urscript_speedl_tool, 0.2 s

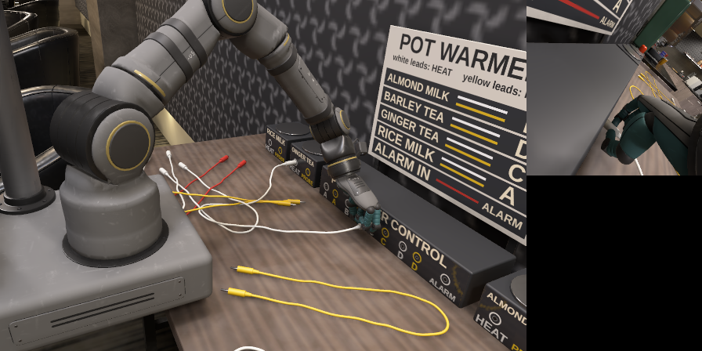R 222 457 698, 10 99 5, 45 0 -89, 1, tips 15 29 90, 15 47 92, 6 38 52. Base. Camera 1301, 2 45 90, 100 -5 0

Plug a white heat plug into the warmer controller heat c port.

speedl(in_tool([0.016, -0.006, 0.003, 0.00, 0.00, 0.00]), a=5)
rq_move(255)
set_thumb([0.000, 0.000, 0.000])
set_index([0.000, 0.000, 0.000])
set_middle([0.000, 0.000, 0.000])
set_base([0.000, 0.000, 0.00])
